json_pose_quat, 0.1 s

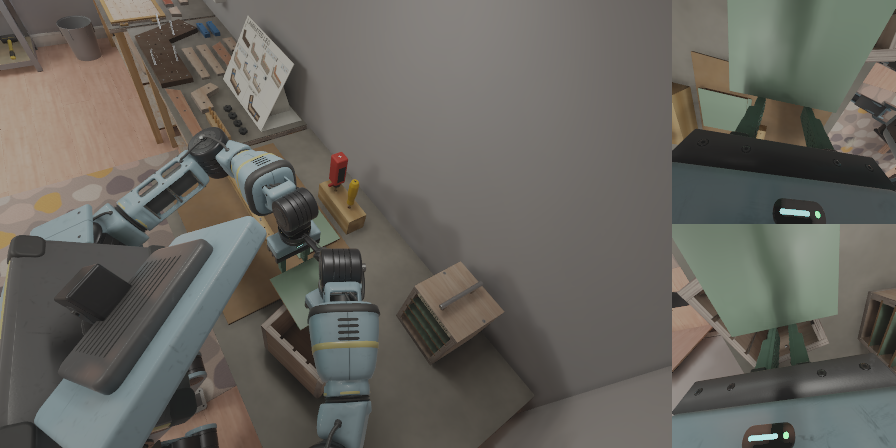R 516 -65 204, 0 -3 -100, 98 18 0, 14. L 485 94 205, 0 2 -100, -98 -19 0, 50. Base. Camera 334 -316 944, 32 52 -79, 91 -40 11
{"right": {"position": [0.516, -0.065, 0.204], "rotation": [0.009, 0.641, 0.768, -0.010], "gripper": 0.014}, "left": {"position": [0.485, 0.094, 0.205], "rotation": [0.007, -0.770, 0.637, 0.007], "gripper": 0.050}, "base": [0.000, 0.000, 0.000]}

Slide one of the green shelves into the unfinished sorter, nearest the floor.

{"right": {"position": [0.514, -0.059, 0.205], "rotation": [0.001, 0.640, 0.769, -0.003]}, "left": {"position": [0.486, 0.089, 0.206], "rotation": [0.000, -0.770, 0.638, -0.004]}}
